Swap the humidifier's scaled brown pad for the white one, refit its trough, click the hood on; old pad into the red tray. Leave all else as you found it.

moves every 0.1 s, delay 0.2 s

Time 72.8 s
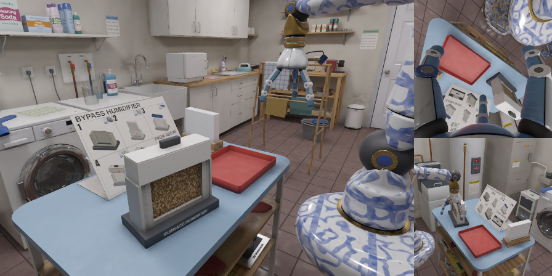C520 R566543447500600500449500414142t500418647i571541647m429541647e614480380

hold
R500497500
R500491500e500491500
R500483500e500482500
R500477500e500478500
R500475500e500479500
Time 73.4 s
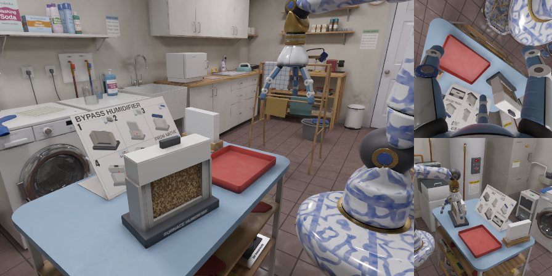C520 R566539447500600500449500414142t500418647i571541647m429541647e614476380

R500475500e500479500
R500478500e500479500
R500479500e500479500
R500479500e500479500
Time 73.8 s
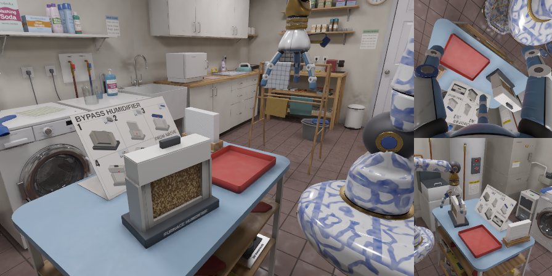C520 R566529447500600500449500414142t500418647i571541647m429541647e614467380

R500482500e500479500
R500488500e500481500
hold
hold
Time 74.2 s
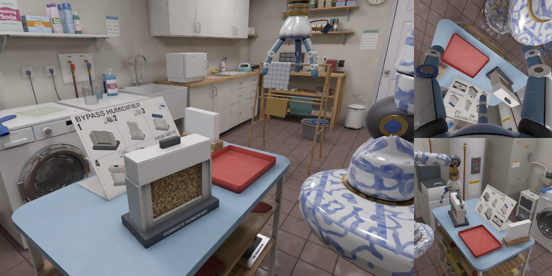C520 R566521447500600500449500414142t500418647i571541647m429541647e614458380

hold
hold
hold
B501499500
B507495497
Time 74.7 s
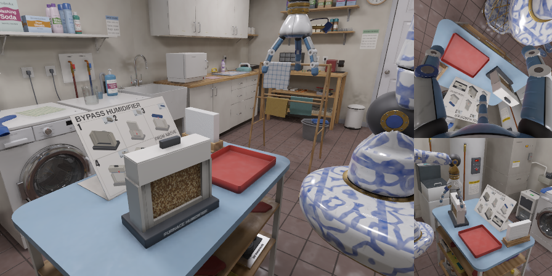C520 R566521447500600500449500414142t500418647i571541647m429541647e614458380

B516488494
B525481491
B533475488
B538471485
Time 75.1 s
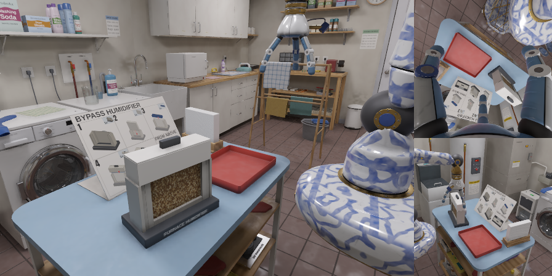C520 R564521455500600501447500415142t500418647i571541647m429541647e611458388

B541469484
B541469485
B538471486
B532476488
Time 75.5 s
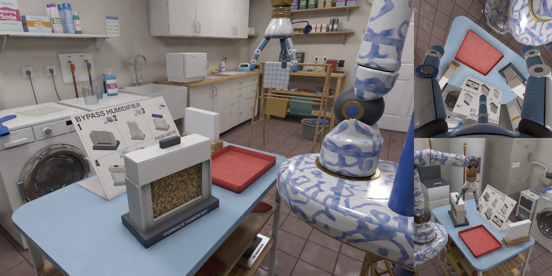C520 R559521480500600500443500418142t500418647i571541647m429541647e603458408

B524482491
B514489494
hold
hold
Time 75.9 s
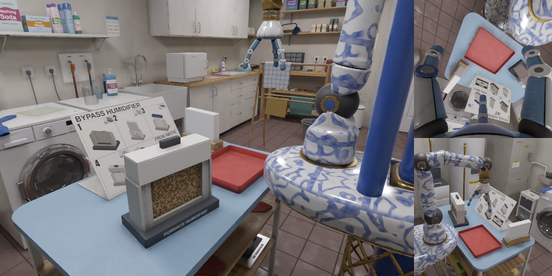C520 R557521492500600500441500419142t500418647i571541647m429541647e599458421

hold
hold
R494498496t500502500i499499500m501499500
R487497490500501500500t500507500i494497500m506497500
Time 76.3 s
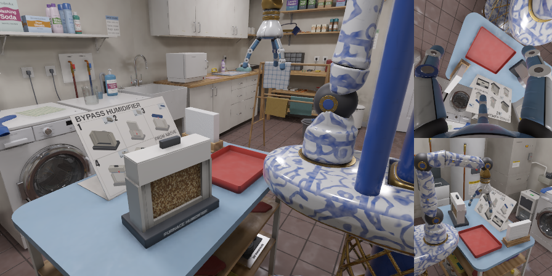C520 R558521492500600500441500419142t500418647i571541647m429541647e599458421

R480497484500505500500t500512500i490494500m510494500
R474499480500508500500t500511500i490495500m510495500
R470500476500512500500t500509499i491495499m509495499
R469501474500516500500t500506500i491495500m509495500
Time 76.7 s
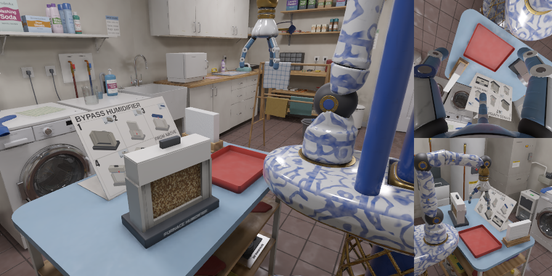C520 R550520485500600501436501423125t500430647i561535647m439535647e599458420

R468502474499519500500t500505500i491494500m509494500
R468503474499519501500t500505500i490494500m510494500
R468503474500519501500t500506500i490494500m510494500
R469503473500519501500t500508500i490494500m510494500
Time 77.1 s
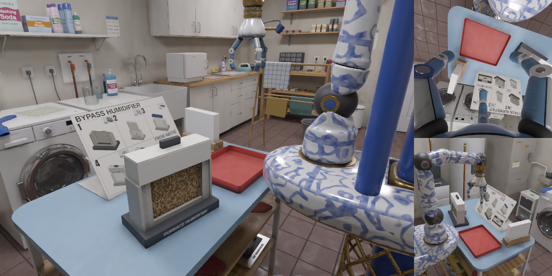C520 R536521474500600500418501442103t500437647i550529647m450529647e597458420

R469503473499519501500t500508500i490494500m510494500
R469503473499519500500t500509500i490494500m510494500
R469504473500519500500t500508500i489494500m511494500
R471504473500518501500t500508500i489494500m511494500
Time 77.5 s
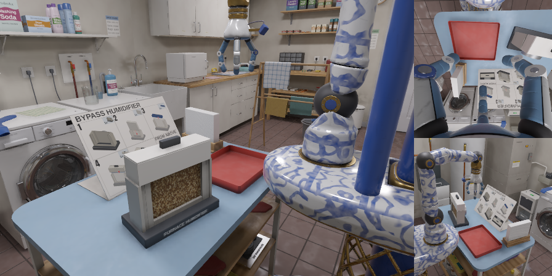C520 R522523462501600500405501468078t500447647i538522647m462522647e593457422

R471504472500518501500t500511500i495497500m505497500
R471505472499519501500t500512500i495497500m505497500
R470506473499519501500t500512500
R471506472500519501500t500503499i494497498m506497498
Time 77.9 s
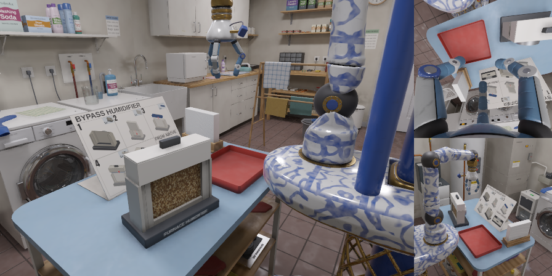C520 R509525450501600501400501496056t500460647i529517647m471517647e587457425

R472506471500519501500t500513496i481489492m519489492
R472507471500519501500t500504500i500501500m499500500
R472508472499518501500t500509498i492496497m508496497
R473508471499518501500t500498502i510505504m491506504
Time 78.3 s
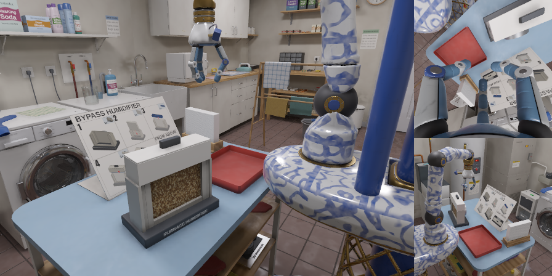C520 R497528437501600501403500524030t500471645i517510643m483510643e577459428

R474509470500519501500
R474510470500519501500
R475512470499519501500
R477514469499519501500t500499500i501501500
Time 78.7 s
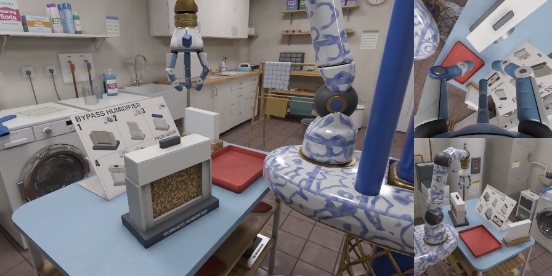C520 R485532425500600501413500550043t500470646i526514647m475515647e566461430

R480517469500517500500m499500500
R482521469500515500500
R487525476500510501500
R493526485500505501500
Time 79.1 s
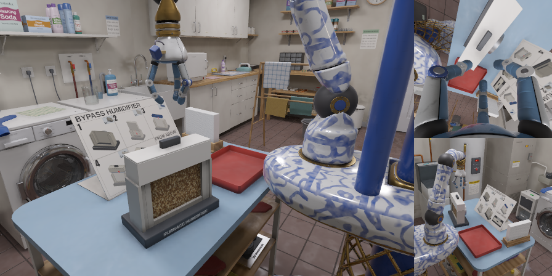C520 R475541409501600500430501572046t500469647i527515647m474516647e554466428

R498522493499502501500
R499516499
R500509501
hold
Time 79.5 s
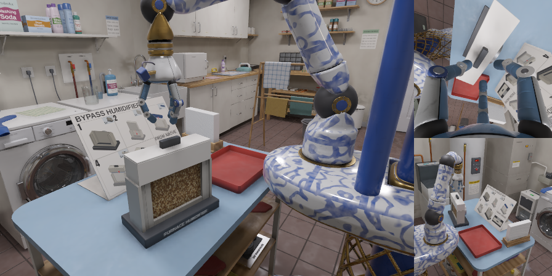C520 R474549407501600500432500574046t500469646i527515647m473515647e551468427

R501501500
hold
hold
hold
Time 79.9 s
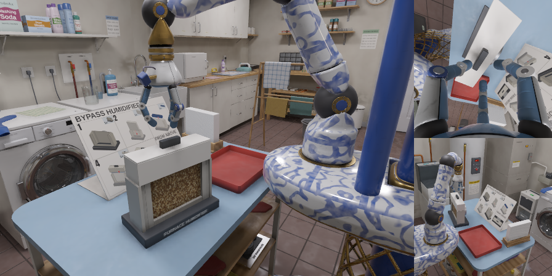C520 R474550407500600500432500574046t500469646i527515647m473516647e551468427

R502507501
R503515501500501500500
R503521500
R502524500
R501521500
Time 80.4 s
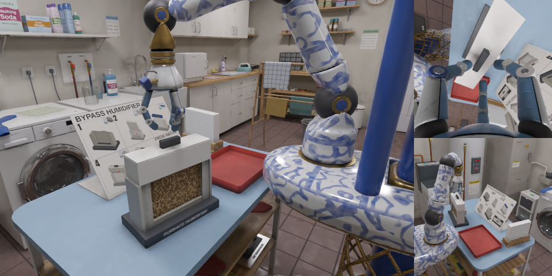C520 R475554407500600500433500574046t500469646i527515647m473516647e550468427

R500515500
R501507500
hold
hold
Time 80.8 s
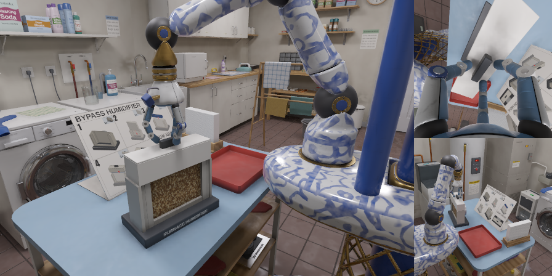C520 R475563407500600500433500574046t500469646i527515647m473515647e548469427

hold
Rt500503500i497499500m503498500
R500500500t500508500i492496500m508495500
Rt500512500i489494500m511494500
Rt500512500i489494500m511494500
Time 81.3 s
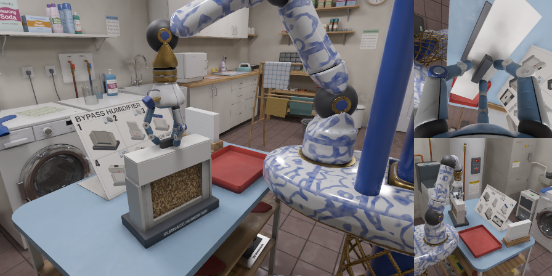C520 R476562407500600500433500574043t500471646i526515647m475515647e548469427

Rt500504498i494496497m507496497
Rt500513493i482489489m518489489
Rt500522487i473483480m528483479
Rt500528482i469480474m531480473
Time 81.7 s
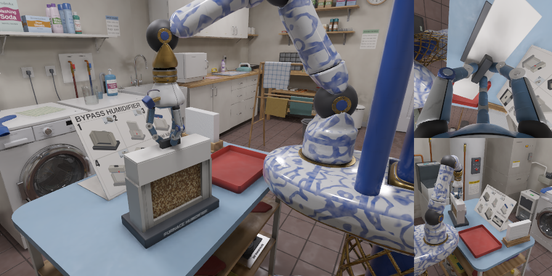C520 R475563407500600500433500574021t500481646i516510646m485510646e548469427

Rt500530480i476480477m524480477
Rt500532479i477479478m523479478
Rm522478478
Ri478478478m522477478
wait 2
R500496500i479477478m521476478
R500494500
R500492500t500531479i480477478m520476478
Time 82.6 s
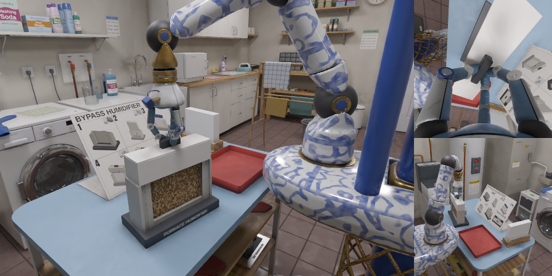C520 R475563407500600500433500574009t500483645i506508642m495508642e548469427

R501493500t500531480i481477480m518477480
R500490500
R500483500i482477481m517476481
R501474500
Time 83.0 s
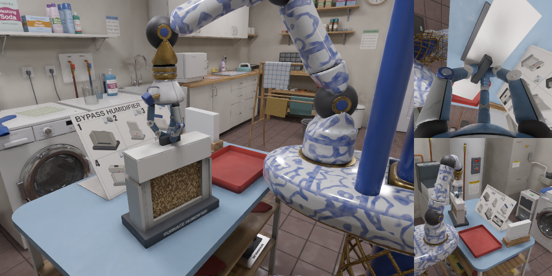C520 R475560407500600500433500574009t500482645i506508642m495508642e549469427

R500467501t500531480i484477482m515476482
R497464505
R493464512t500530480i486477483m514476483
R486472523i486477484m513476484
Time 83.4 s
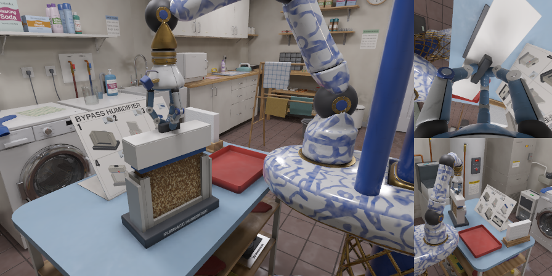C520 R475546408500600500433500574009t500482645i506507642m495507642e553467427

R480484533
R476501539500499500500
R475514542500498500500t500532479i487477484m512476484
R476525540500497500500
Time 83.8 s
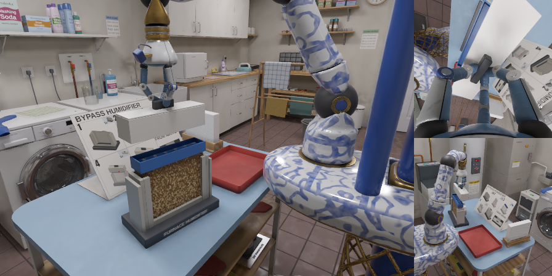C520 R468538418500600499433500574009t500481645i506507642m494507642e548470431

R479534535500496500500i488476485m511476485
R482540530501496501500
R485544526501496501500t500532478i489476485m510475485
R488548521500496501500
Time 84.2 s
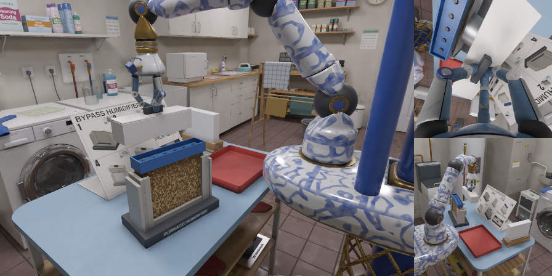C520 R459551435501600499429501571009t500481645i506507642m494507643e538478437

R490550516500497501500i491476486m509475486e484519514
R493551513500497501500
R495551509500496501500
R497550505
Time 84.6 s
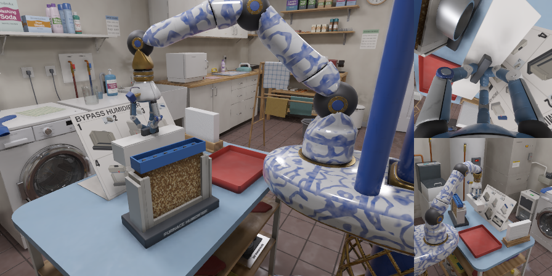C520 R454572443501600500426501567009t500481645i506507643m494506643e531486443

R498548502500498500500
R499540500
R500531500
R501522500t500533477i490476486
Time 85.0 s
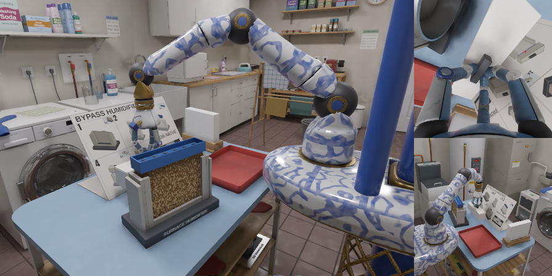C520 R452593446501600500423501564009t500481645i506506643m494506643e524495445

R501515499
R501506499
hold
R500499500
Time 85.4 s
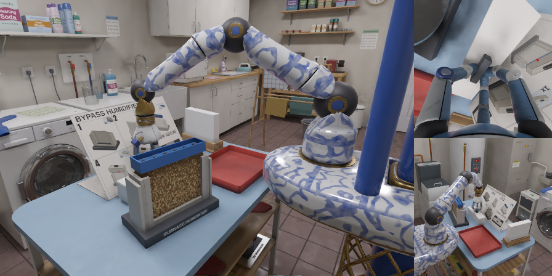C520 R452602446501600500423501564009t500481645i506507643m494506643e522498445

hold
hold
R500500500500500501500
R500502500500499501500
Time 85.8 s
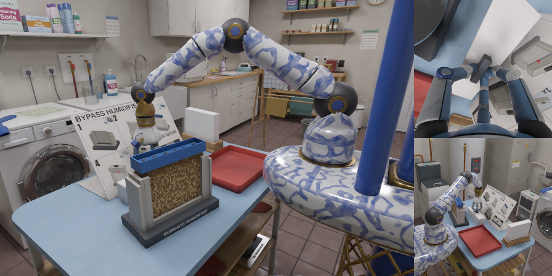C520 R452602446501600500423501564009t500481645i506507643m494506643e522498445

R500503500
R500504500t500534476i491476486m508476487
R500505500
R500505500
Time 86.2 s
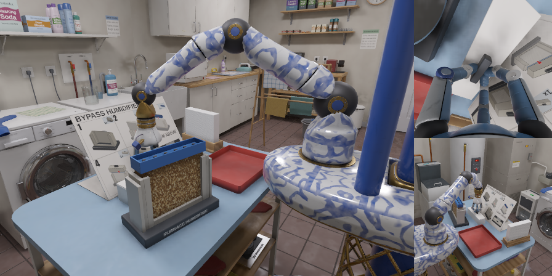C520 R452603446500600500422500563009t500481645i506507643m494506643e522498445

R500499500
hold
hold
hold
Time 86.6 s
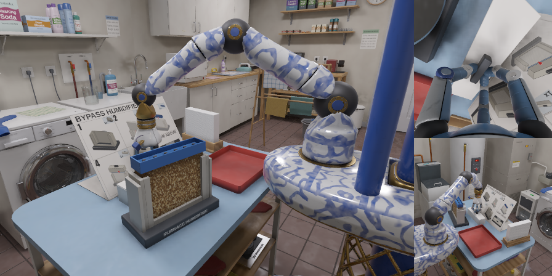C520 R452604446500600500423500563009t500481645i506507643m494506643e522498445

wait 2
R500499501t500524486i493484492m506484493
Rt500506498i499496499m501496499
Rt500499500i501500500m499500500
Rt500499500i501500500m499501500
Rt500499499i502501499m498501499
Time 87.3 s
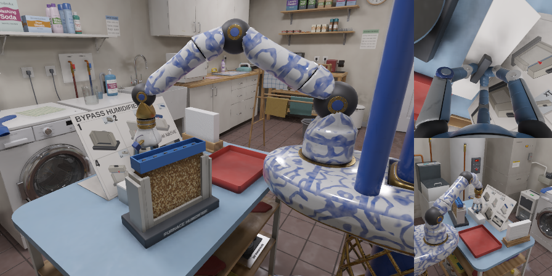C520 R452603446500600500423500563011t500480646i507507643m493507643e522498445

Rt500499500m498501500
Rt500493500i511505501m489505501
Rt500485500i521509503m481508503
Rt500482500i523511503m478510503
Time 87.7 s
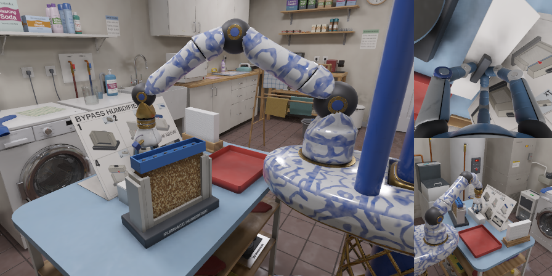C520 R452603446500600500423500563016t500477646i509509643m491509643e522498445

R500499500t500482500i521510502m479510502
R500493500t500483501i518509501m481510501
R500485500t500483501i517509501m482509501
R501476500t500490500
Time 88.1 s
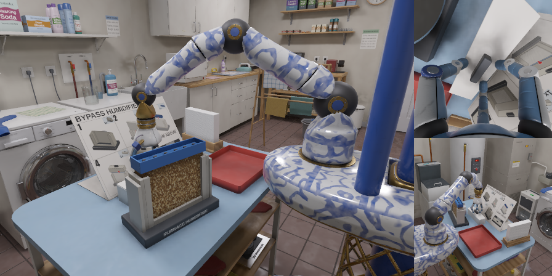C520 R452603446500600500423500563065t500456646i534520646m467520646e522498445

R501467500t500497500m493504500
R502459498
R503453496
R505449492
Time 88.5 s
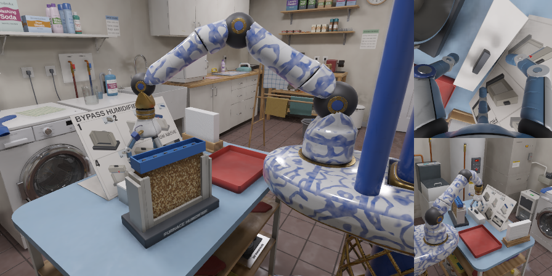C520 R452591446499600500423500563094t500444647i547527647m453527647e527491444

R507448489500501499500
R510450484500503499500
R512453479500504499500
R516457473500504499500
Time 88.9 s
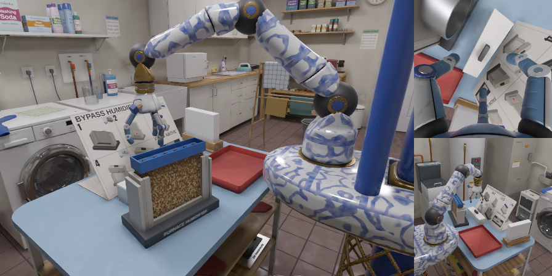C520 R455569442499600500423499564094t500445647i548528647m452528647e534482440

R519461469500505499500
R522468464500505499500
R524476460500505499500
R525488458500505499500
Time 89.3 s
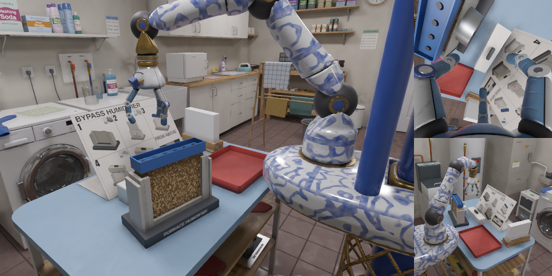C520 R462551430499600500428499569094t500445647i548528647m452528647e543473434

R524499459500504499500
R519509467
R513518478499501500500
R507520489
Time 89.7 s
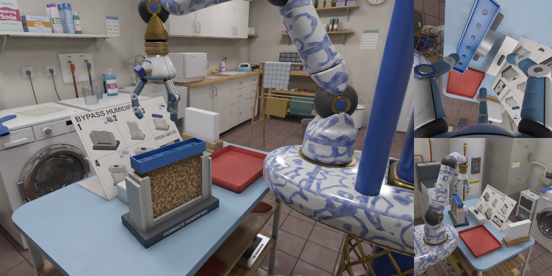C520 R472548412500600501433500574094t500445647i548528647m452528647e551468427

R503517496
R500511500
R499505500
hold
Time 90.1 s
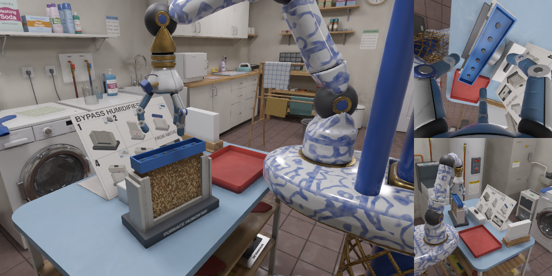C520 R475555408500600500433500574094t500445647i548528647m452528647e550468427

R501500500
hold
hold
R500508500
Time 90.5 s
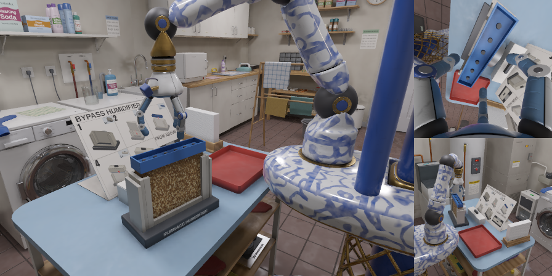C520 R475556408500600500433500574094t500445647i548528647m452528647e550468427

R500518500
R500526501
R500528501
R500523500
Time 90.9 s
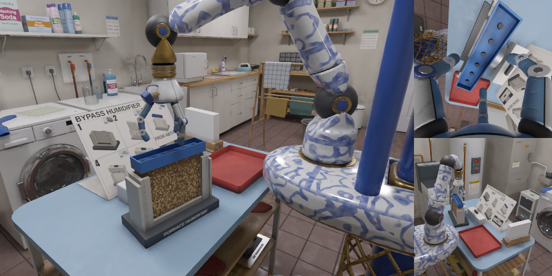C520 R475563408500600500433500574094t500445647i548528647m452528647e548469427

R500516500e493504504
R501508500
R500503500500500500500
hold
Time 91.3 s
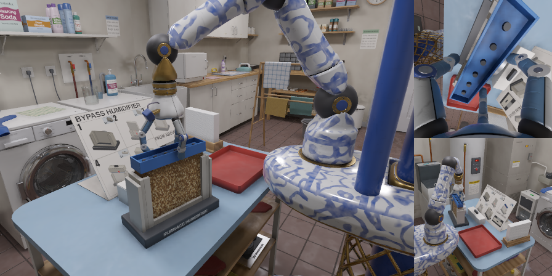C520 R475571408500600500433500574094t500445647i548528647m452528647e545471428

hold
Rt500512500i491495500m509495500
Rt500517500i487492500m513492500
Ri488493500m512493500
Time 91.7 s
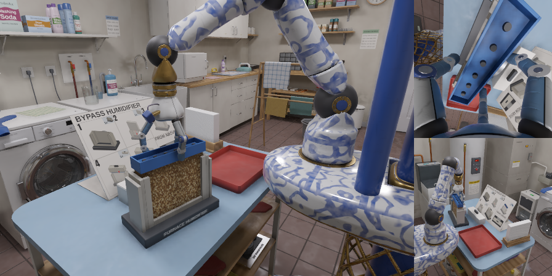C520 R475571408500600500433500574090t500448647i546527647m454527647e545471428

hold
Rt500506499i495497499m506496499
Rt500509499i493495499m507494499
Rt500512497i492493498m508492498
Rt500514497i491491498m509491497
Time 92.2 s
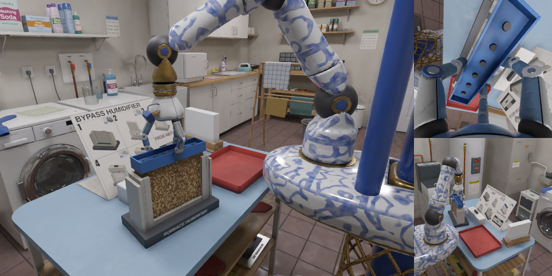C520 R475571408500600500433500574065t500460647i535521647m465521647e545471428

Rt500516496i492490498m509490497
Rt500518495i492489497m509488496
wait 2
R501491501
R501483500
R501478495
R502478487
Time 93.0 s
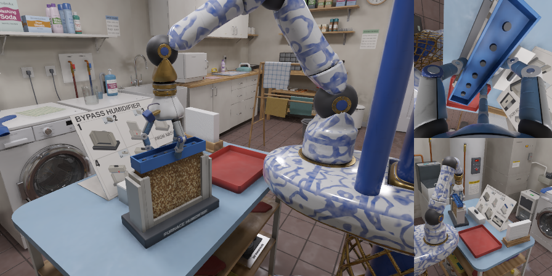C520 R475569408500600500433500574064t500460647i534521646m466521646e546470428

R503485475
R504493464
R504508458
R503521456
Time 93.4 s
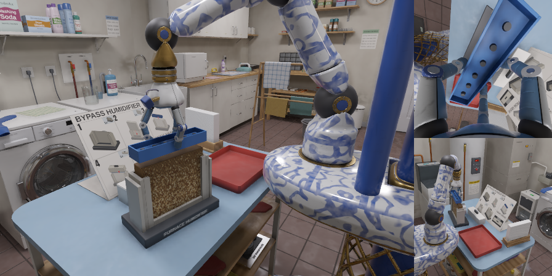C520 R476561400500600500433500574064t500460647i534521646m466521646e548469424

R501532459
R500537463
R500540468500499500500
R499543470500498500500
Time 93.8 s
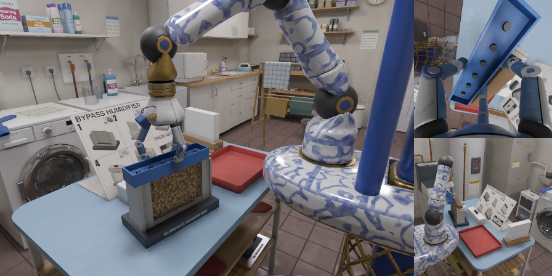C520 R477573380501600500433500574063t500460647i534521646m466521646e540475417

R498546473499496501500
R498545477499495501500
R499542480499496501500
R498538484
